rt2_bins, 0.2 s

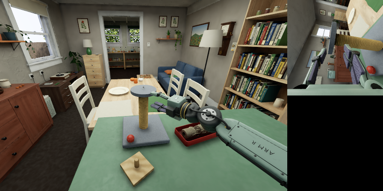R 743 62 268, 60 79 -9, 8 -17 -98, 51. Base. Camera 246 18 519, 89 18 -42, 20 -98 0

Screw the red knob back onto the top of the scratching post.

0 115 135 115 74 107 152 134 128 128 128
